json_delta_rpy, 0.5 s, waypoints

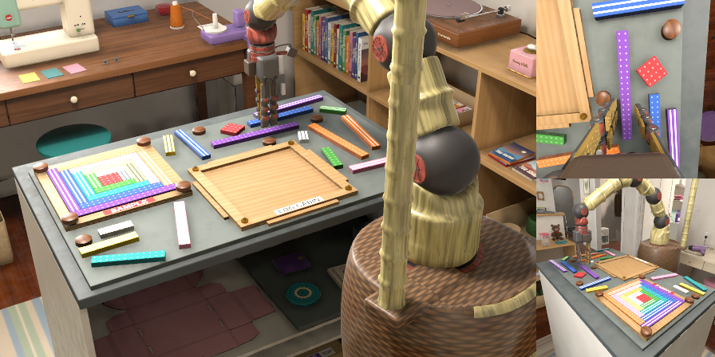R 719 -148 68, 0 0 -100, 97 -25 0, 35. Base. Camera -697 990 920, 68 -54 -50, -64 -77 -3

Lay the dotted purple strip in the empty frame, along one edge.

{"arm": {"position": {"x": 0.6, "y": 0.2, "z": -29.9}, "rotation": {"roll": 0.0, "pitch": -0.3, "yaw": 0.1}}, "base": {"forward": -0.2, "left": 0.1, "turn_left": 0.0}}
